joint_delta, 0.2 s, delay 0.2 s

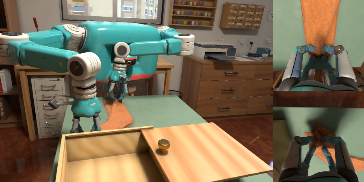R joints 69 66 -63 91 88 -87 -79, 513 -353 30, 0 0 -100, -46 89 0, 32, tips 0 -24 123, 22 0 123, 0 22 123, -20 0 125. L joints 97 3 -78 97 -99 79 56, 272 -142 32, 4 -14 -99, 53 -84 14, 31, tips 0 23 123, 22 0 123, 0 -21 123, -21 0 123. Torso joints 330. Base. Camera 1033 -509 362, -80 50 -33, 52 85 5

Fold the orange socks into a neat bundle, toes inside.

R522513514505519469499515t500494500i507500500m500508500r490500498 L525580555576557544500516t500507500i508500500m500491500r491500500 B500500500
